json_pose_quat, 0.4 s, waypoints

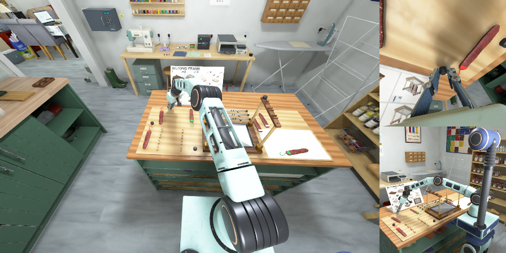R 757 312 56, 30 30 -91, -71 71 0, 23. Base. Camera -2 138 717, 65 2 -76, 3 -100 0
{"arm": {"position": [0.757, 0.312, 0.056], "rotation": [0.200, -0.372, 0.902, 0.085], "gripper": 0.023}, "base": [0.000, 0.000, 0.000]}

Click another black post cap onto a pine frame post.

{"arm": {"position": [0.698, 0.221, 0.169], "rotation": [0.189, -0.358, 0.906, 0.119], "gripper": 0.000}}
